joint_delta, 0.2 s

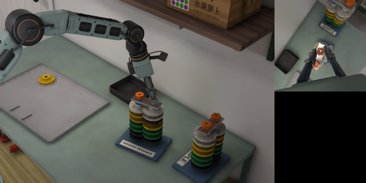R joints 1 44 -17 69 5 53 23, 691 -164 246, 23 -18 -96, -61 -79 0, 32. Torso joints 423. Base. Camera -165 -939 1116, 57 57 -59, 71 -70 0

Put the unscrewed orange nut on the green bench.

R500501500496500503501469 B500500500
